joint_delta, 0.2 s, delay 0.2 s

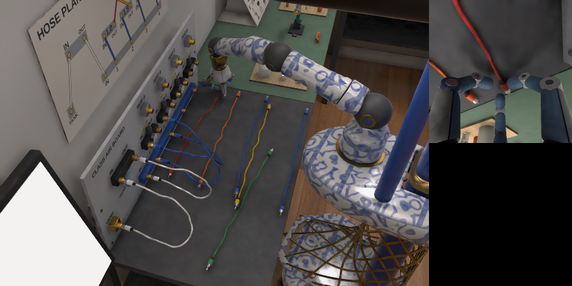R joints 1 73 -26 49 18 58 29, 685 -160 816, 3 -17 -98, 69 -71 14, 27, tips 0 -22 132, 19 11 132, -19 11 133. Torso joints 552. Base. Camera -54 1099 2029, 36 -59 -72, -86 -52 -1

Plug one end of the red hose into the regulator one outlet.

R490553456383458592549501t500500500i500500500m500500500
